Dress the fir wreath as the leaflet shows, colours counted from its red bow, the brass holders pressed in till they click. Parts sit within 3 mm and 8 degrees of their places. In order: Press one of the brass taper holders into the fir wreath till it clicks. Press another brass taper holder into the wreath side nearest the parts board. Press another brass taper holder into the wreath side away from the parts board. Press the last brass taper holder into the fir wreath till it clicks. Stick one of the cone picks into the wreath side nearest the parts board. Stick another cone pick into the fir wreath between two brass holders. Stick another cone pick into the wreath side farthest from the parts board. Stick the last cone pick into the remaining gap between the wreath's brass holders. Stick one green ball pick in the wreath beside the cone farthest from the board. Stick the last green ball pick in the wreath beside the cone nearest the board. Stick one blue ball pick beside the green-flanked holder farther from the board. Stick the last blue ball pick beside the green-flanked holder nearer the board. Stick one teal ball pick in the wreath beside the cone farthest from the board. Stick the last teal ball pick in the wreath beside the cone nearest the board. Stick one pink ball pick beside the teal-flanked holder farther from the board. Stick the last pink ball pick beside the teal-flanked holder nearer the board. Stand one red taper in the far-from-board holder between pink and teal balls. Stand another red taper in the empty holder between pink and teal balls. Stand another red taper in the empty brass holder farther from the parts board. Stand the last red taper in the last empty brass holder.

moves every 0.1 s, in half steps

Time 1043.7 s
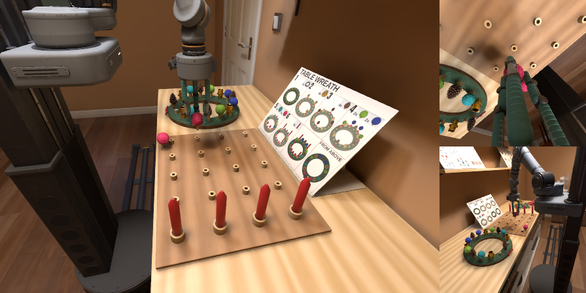C534 R480575407501600499514499401043e455450416

R466492604502498502500
R464490604502498500500
R463490606502496500500
R464488604
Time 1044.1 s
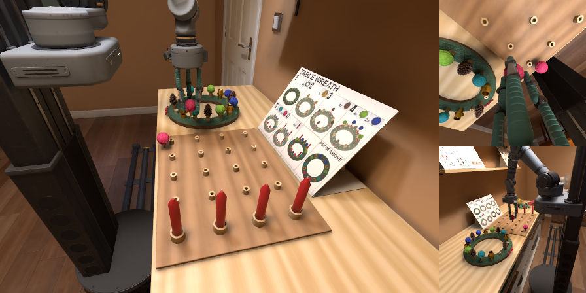C534 R473573427500600500515500401043e449446430

R466490604502498500500e462492565
R466490604502498500500e458496564
R464490604502496500500
R463490606
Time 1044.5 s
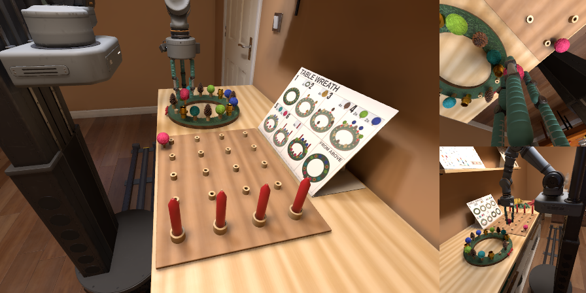C534 R464571451500600500518500402043e440444445

R463490606
R466488604502498500500
R464488604502496500500
R464490604e471496558
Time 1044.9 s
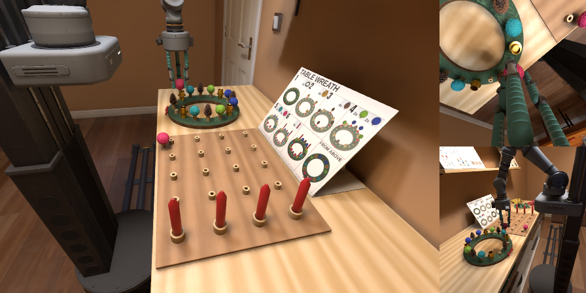C534 R455568474500600499519499402043e431444458

R466490604502498500500e477500559
R466492604502498500500
R466500602502496500500
R465512596
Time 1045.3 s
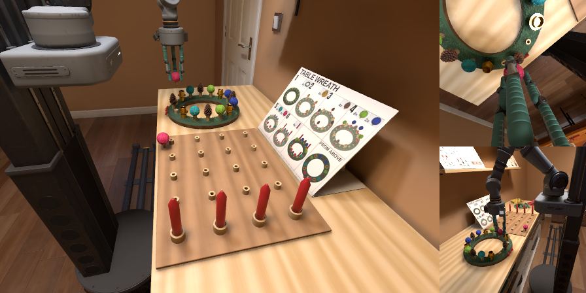C534 R447568496500600499521499402043e424445471

R477540569502498500500
R487562543502498500500e517542547
R497556518
R502536502
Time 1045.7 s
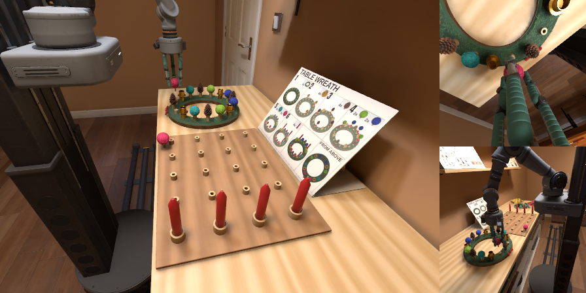C534 R444578504500600499522499403043e425453481

R503516496
hold
hold
hold
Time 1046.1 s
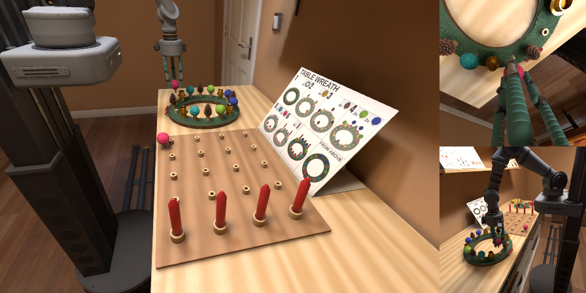C534 R444580503500600500522500402043e426454482

R500500500
R500502500
R498512500
R496526499
R496540497
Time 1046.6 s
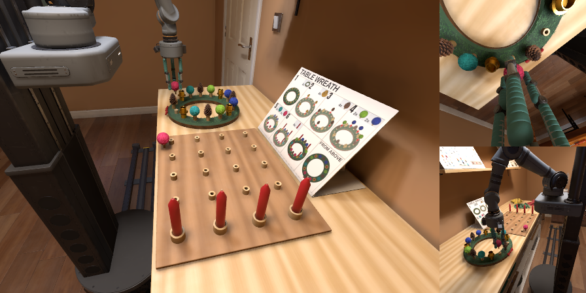C534 R444581503500600500522500403043e427457483

R496548497
R498540498
R500528500
R500524500
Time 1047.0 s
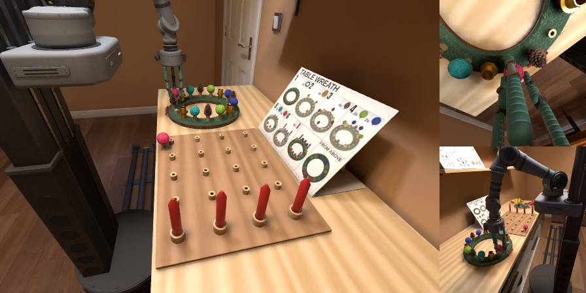C534 R444591503500600500522500403043e429463486

R500522500
R500514500
hold
hold
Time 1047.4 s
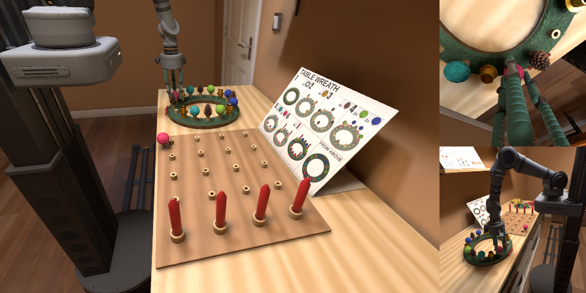C534 R444594503500600500522500402043e430465486

R500502500500498500511
hold
R500502500500500500500
hold
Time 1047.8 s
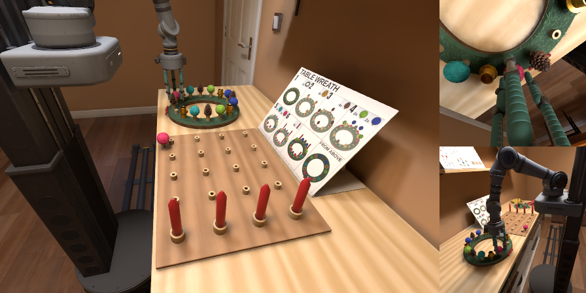C534 R444594503500600500523500403054e430465486

hold
hold
R500494500
R500482500
R498462498
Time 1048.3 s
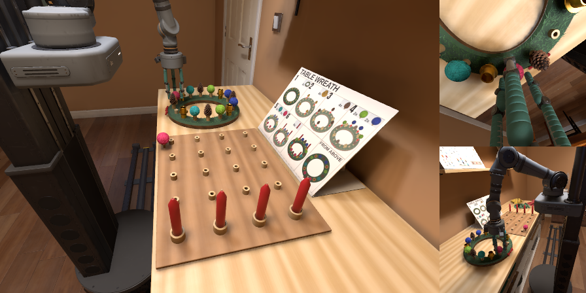C534 R444593503500600500523500403054e430464486

R499440494500502500500
R502432474500504500506
R505438442500506502500
R505456414500508502500
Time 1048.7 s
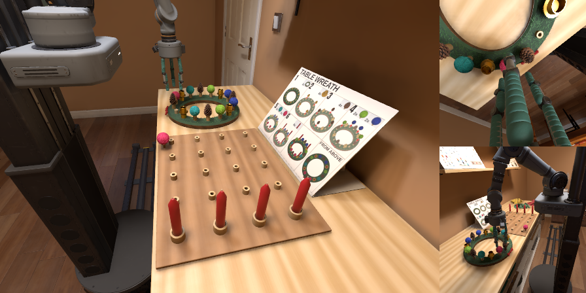C534 R444579497500600501520501402060e427452478

R506478398e508464434
R504492393498506500500
R502496393498506500500
R504496393498506502500
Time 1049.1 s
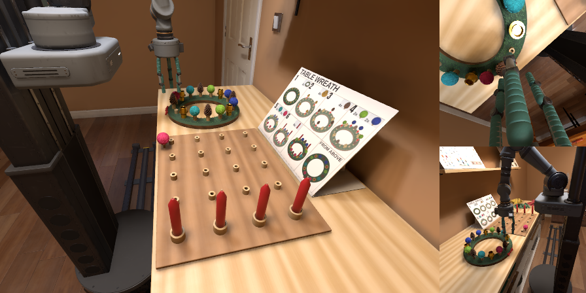C534 R445576475501600501516501401060e431446465

R507498392498506502500
R507498392498506500500
R505496391498506500500
R505496391498506502500
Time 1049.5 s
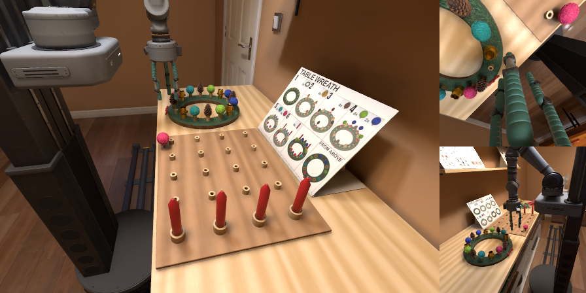C534 R447575452501600500511500401060e439443450

R507494392500506502500
R509492390
R507492390498506502500e449502413
R502500393498508502500e449512423
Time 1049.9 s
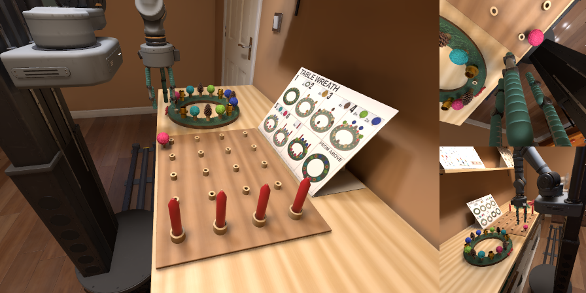C534 R448574429500600500508500400060e441442430

R508508398500506500500e473516423
R504534412498504500500e525530429
R509562443498506500500e554550441
R504562472e560552455
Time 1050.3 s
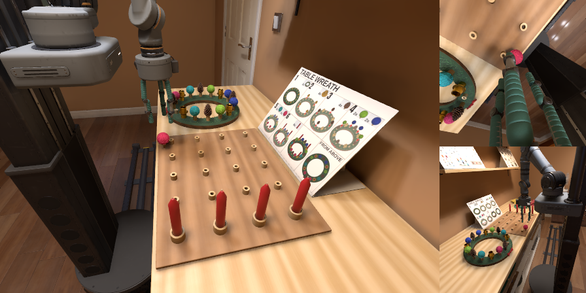C534 R450579412500600501504501400060e441449415

R497546491e545540471
R500526500498502500500e515524496
hold
R500500500
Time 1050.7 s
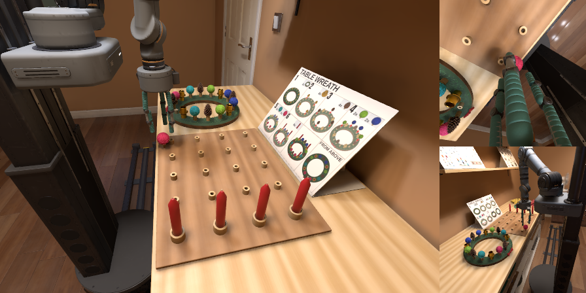C534 R450587410500600500502500400060e447454412

hold
hold
hold
R498510498
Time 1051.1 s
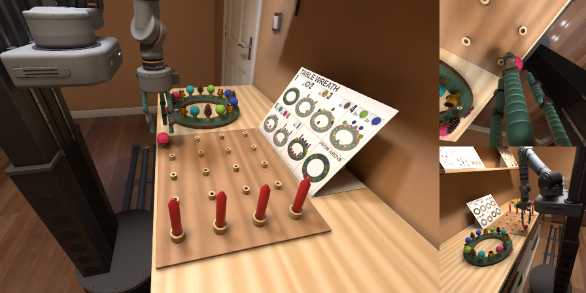C534 R450587410500600500502500400060e447454412

R497522495
R497538495
R497548495
R498542498
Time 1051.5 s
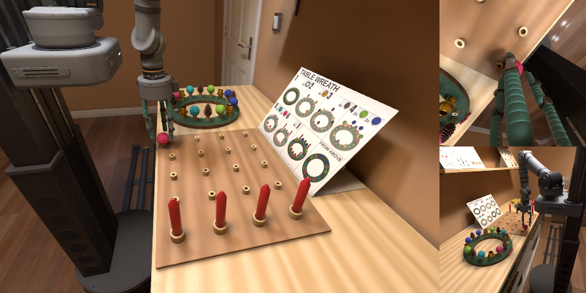C534 R449595409500600500502500400060e451462409

R500528500
R500512500
hold
hold
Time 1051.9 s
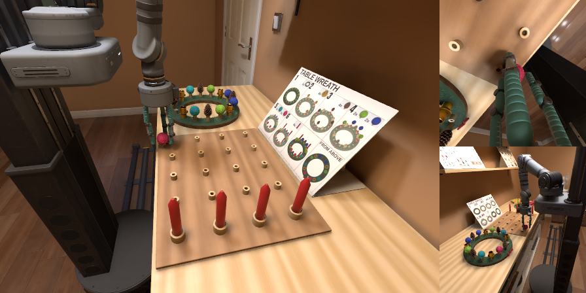C534 R449598409500600500502500400060e452466408

R500500500500500500481
hold
hold
hold
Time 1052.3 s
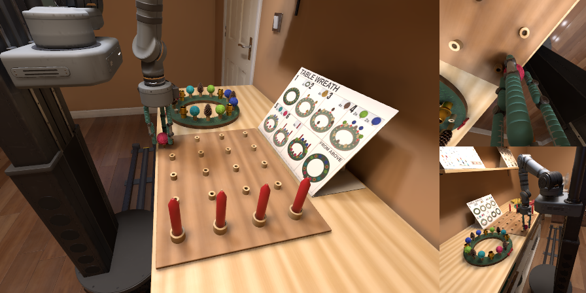C534 R449598409500600500502500400049e452466408

hold
R500500500500500500496
hold
hold
R500498500
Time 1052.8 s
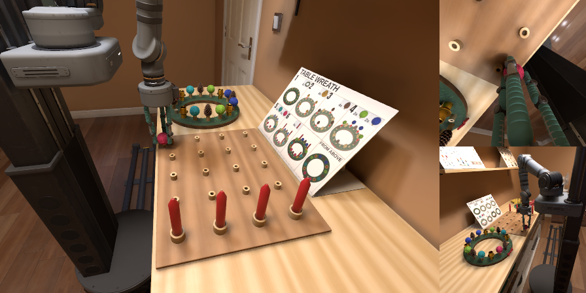C534 R449598409500600500502500400043e452466408

R500488500
R500474502500498500500
R499450504500490500500
R500428510500480500500
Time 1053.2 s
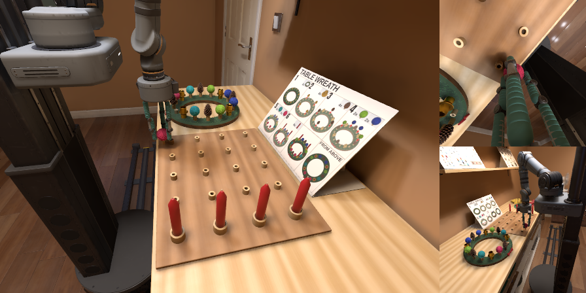C534 R449592410500600500505500400043e450460410

R499424530502470500500
R500434555502464502500
R502452579500464502500
R503466602500462500500e470470592
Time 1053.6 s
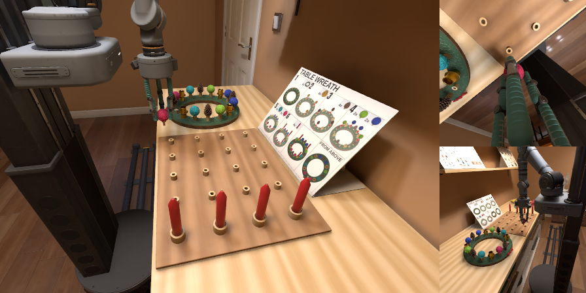C534 R449578420500600500529500404043e442446423

R501474609500462500500e464482592
R501476611500462500500e460484589
R503476614500462500500e461486585
R503476612502464500500
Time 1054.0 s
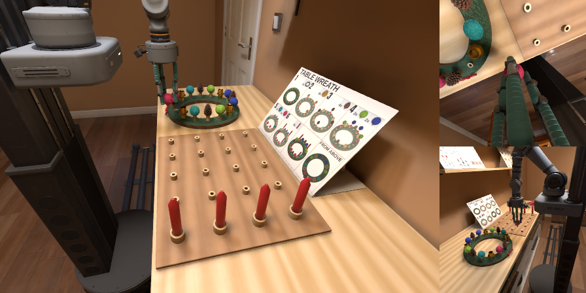C534 R449573440500600499552499414043e433442442

R503476614502464500500
R501480609502464500500
R503492600502462500500e489500557
R501510585504462501500
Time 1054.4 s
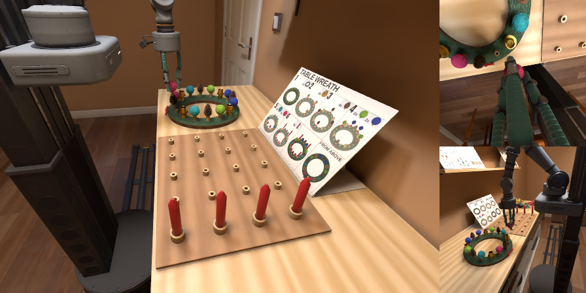C534 R449569466500600499575499434043e428441457

R503536557504464501500
R503554533502470500500
R500550512502482500500
R501534504
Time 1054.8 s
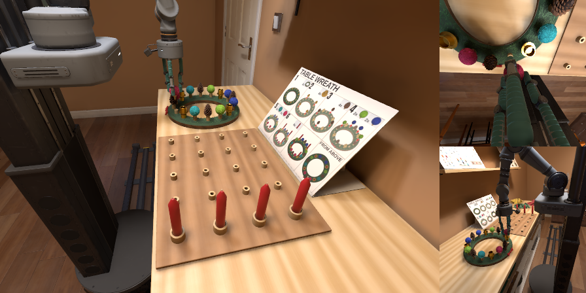C534 R449578475500600499587500452043e433448465

R500516500
hold
hold
hold
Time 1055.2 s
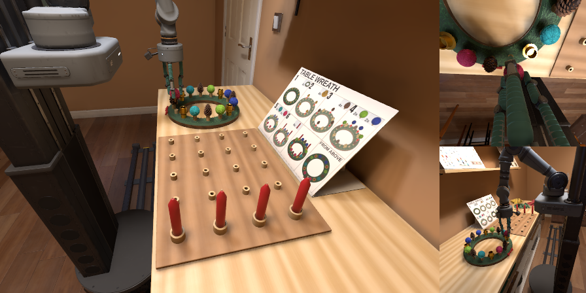C534 R449580475500600500588500452043e434450465

R500514500
R500528500
R498540502
R498546502
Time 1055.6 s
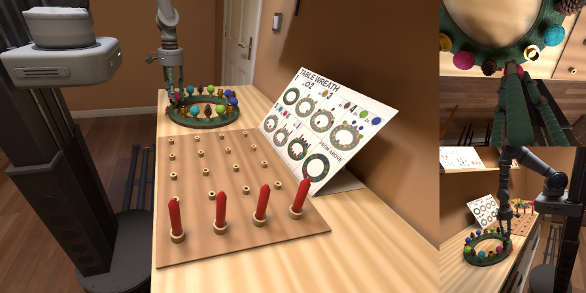C534 R449585475500600500588500452043e437454467

R500540500
R500528500
R500522500
R498520500
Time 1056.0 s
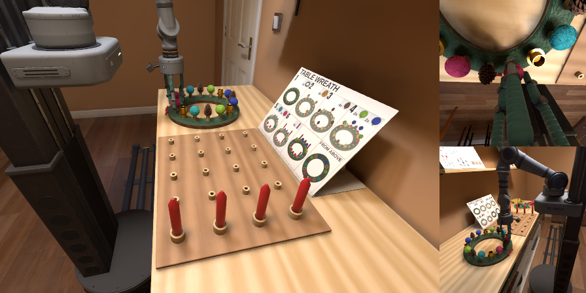C534 R449592475500600500587500452043e440461469

R500514500
hold
hold
R498502500500500500511
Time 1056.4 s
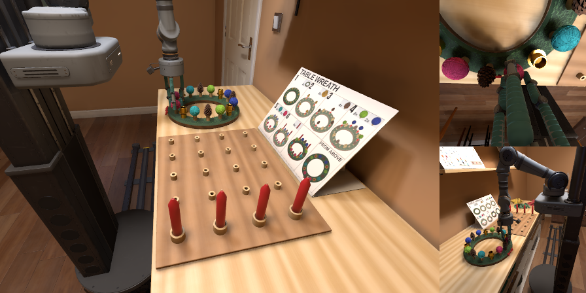C534 R449594475500600500588500452043e440462469

hold
R500502500
hold
R500498500
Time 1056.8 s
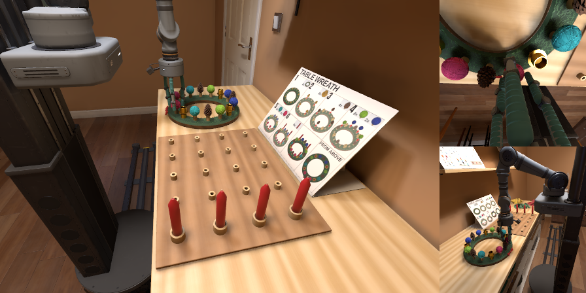C534 R449594475500600500588500452054e440462469

R500488500
R500472500
R500444498500502500500
R501422492500506500486
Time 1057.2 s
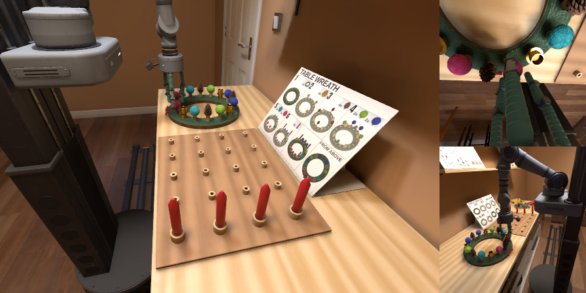C534 R449587475500600500587500451054e438456468

R505418466500512500500
R510428435500514502500
R516452409500514502500
R518476394498514502500
